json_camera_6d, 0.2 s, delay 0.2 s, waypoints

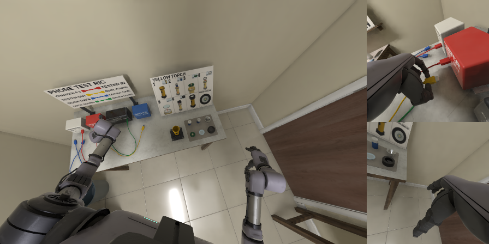R 377 215 715, 0 36 93, 30 -89 35, 96, tips 15 -12 123, 26 105 124, 5 106 125, -16 106 122, -40 102 103. L -579 94 871, -10 20 97, 90 -41 17, 4, tips 15 -33 108, 22 -59 110, 5 -46 63, -12 -43 55, -28 -41 50. Base. Head 17 69. Camera 876, 0 -36 -93
{"right": {"position": [0.377, 0.215, 0.715], "rotation": [-0.955, -0.275, 0.108, 0.296, -0.889, 0.349], "gripper": 0.096, "thumb": [0.015, -0.012, 0.123], "index": [0.026, 0.105, 0.124], "middle": [0.005, 0.106, 0.125], "ring": [-0.016, 0.106, 0.122], "little": [-0.040, 0.102, 0.103]}, "left": {"position": [-0.579, 0.094, 0.871], "rotation": [-0.431, -0.891, 0.142, 0.897, -0.406, 0.174], "gripper": 0.004, "thumb": [0.015, -0.033, 0.108], "index": [0.022, -0.059, 0.110], "middle": [0.005, -0.046, 0.063], "ring": [-0.012, -0.043, 0.055], "little": [-0.028, -0.041, 0.050]}, "base": [0.000, 0.000, 0.000], "head": [0.300, 1.198]}

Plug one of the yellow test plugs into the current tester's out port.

{"right": {"position": [0.377, 0.214, 0.715], "rotation": [-0.954, -0.282, 0.106, 0.301, -0.888, 0.347], "gripper": 0.096, "thumb": [0.015, -0.012, 0.123], "index": [0.026, 0.105, 0.124], "middle": [0.005, 0.106, 0.125], "ring": [-0.016, 0.106, 0.122], "little": [-0.040, 0.102, 0.103]}, "left": {"position": [-0.587, 0.064, 0.881], "rotation": [-0.436, -0.890, 0.131, 0.890, -0.406, 0.208], "gripper": 0.000, "thumb": [0.017, -0.044, 0.103], "index": [0.021, -0.047, 0.103], "middle": [0.005, -0.046, 0.063], "ring": [-0.012, -0.043, 0.055], "little": [-0.027, -0.040, 0.050]}, "base": [0.000, 0.000, 0.000], "head": [0.287, 1.186]}
